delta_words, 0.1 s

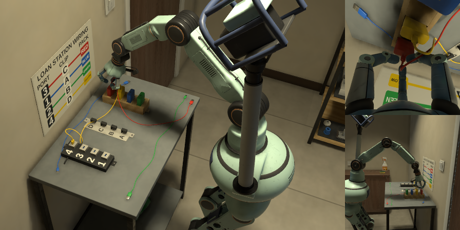R -213 1338 1534, -28 95 13, -50 -3 -87, 18, tips 0 -16 132, 15 8 133, -15 8 132. Base. Camera 1435, 4 70 71, 100 -5 0

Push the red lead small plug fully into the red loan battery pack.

R right 3 up 3 tipnear 4 tipright 8 close 1t500500500i499500500m500500500
